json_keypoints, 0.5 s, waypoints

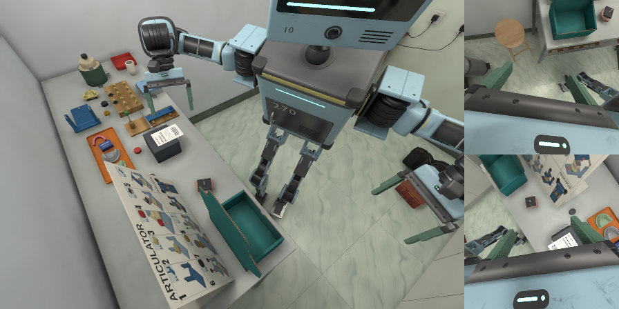R 407 -330 283, 35 36 -86, 71 -70 0, 110. L 405 336 283, 36 -35 -86, -70 -71 0, 110. Base. Camera 778 119 781, -51 -31 -80, -53 85 1
{"right": {"points": [364.3, -373.7, 386.7, 360.2, -284.9, 283.1, 453.1, -376.0, 283.1]}, "left": {"points": [361.4, 378.9, 386.2, 359.6, 289.9, 282.8, 450.6, 382.7, 283.0]}, "base": [0.0, 0.0, 0.000]}

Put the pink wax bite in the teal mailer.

{"right": {"points": [363.1, -374.8, 386.7, 359.2, -285.9, 283.2, 452.0, -377.0, 283.2]}, "left": {"points": [360.3, 377.8, 386.9, 358.6, 288.9, 283.4, 449.6, 381.7, 283.7]}, "base": [25.4, 26.8, 0.000]}
